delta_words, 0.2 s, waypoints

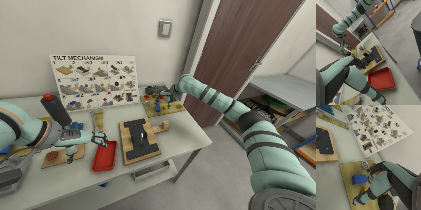R 78 395 487, 0 100 0, -77 0 64, 73, tips 13 -4 105, 20 82 105, 5 82 105. L -179 353 161, 0 100 0, -81 0 -59, 81, tips 13 10 103, 18 -89 104, 3 -90 105. Base. Head -25 25. Camera 464, 8 64 77, 99 -12 0

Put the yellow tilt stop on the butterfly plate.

R right 14 down 10 away 25 cw 8 close 1t500500500i500500500m501500500 L right 0 ccw 1 B500500500
